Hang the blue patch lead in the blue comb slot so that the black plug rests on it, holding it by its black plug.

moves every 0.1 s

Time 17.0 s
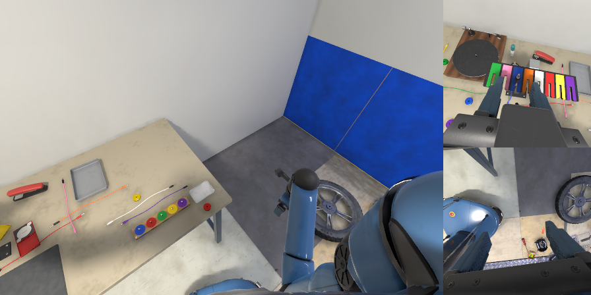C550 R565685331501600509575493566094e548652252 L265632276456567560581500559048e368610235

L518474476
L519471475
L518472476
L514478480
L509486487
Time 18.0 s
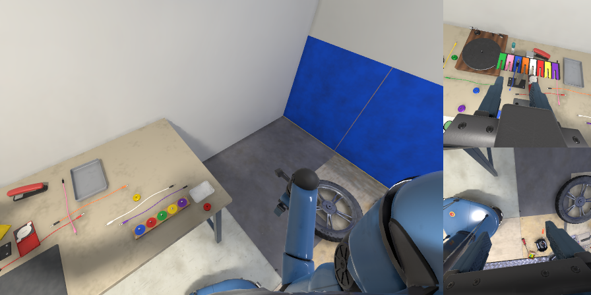C550 R565685331500600509575493566094e548652252 L274618263456567560581500559048e371615228

hold
hold
hold
hold
hold
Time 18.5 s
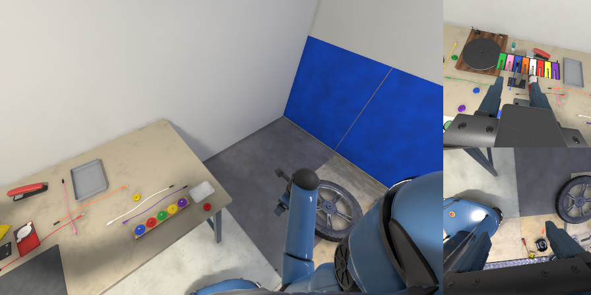C550 R565685331500600509575493566094e547652252 L274618263456567560581500559048e371615228

hold
hold
hold
hold
hold
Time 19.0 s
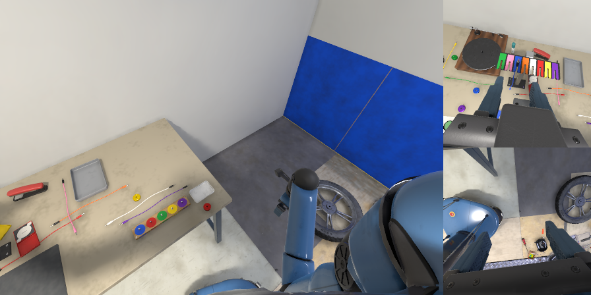C550 R565685331500600509575493566094e547652252 L274618263456567560581500559048e371615228

hold
hold
hold
hold
hold
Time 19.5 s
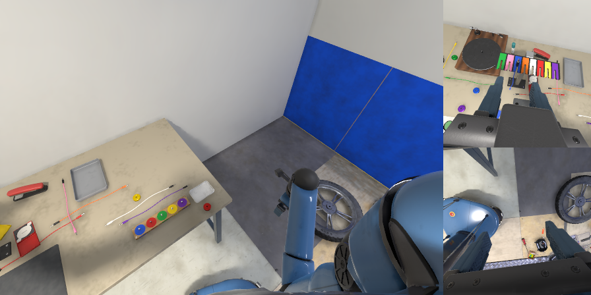C550 R565685331500600509575493566094e547652252 L274618263456567560581500559048e371615228

done
